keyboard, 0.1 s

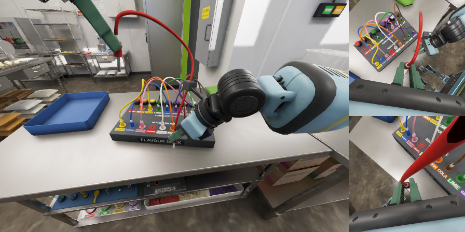R 1 263 247, -58 79 22, 53 16 84, 14. L -115 22 255, 38 90 23, 50 1 -87, 14. Base. Head 0 37. Camera 1281, 0 60 80, 100 0 0

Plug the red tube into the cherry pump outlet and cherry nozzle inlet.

R> a3 r3 w5 e2 x14 L> a12 f15 w9 i1 q1 l1 x13
